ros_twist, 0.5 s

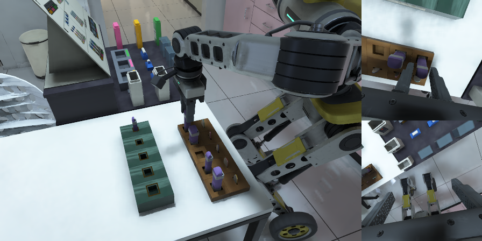R 388 -111 331, 0 0 -100, 0 -100 0, 110. L 414 183 77, 0 0 -100, 30 -95 0, 32. Base. Camera 440 732 541, -1 -75 -67, -100 2 -1

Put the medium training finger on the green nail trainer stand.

right_twist: {linear: {x: 0.000, y: 0.000, z: 0.000}, angular: {x: 0.00, y: 0.00, z: 0.00}}
right_gripper: {position: 0.110}
left_twist: {linear: {x: 0.002, y: 0.003, z: 0.042}, angular: {x: 0.00, y: 0.00, z: 0.00}}
left_gripper: {position: 0.000}
cmd_vel: {linear: {x: 0.000, y: 0.000}, angular: {z: 0.000}}
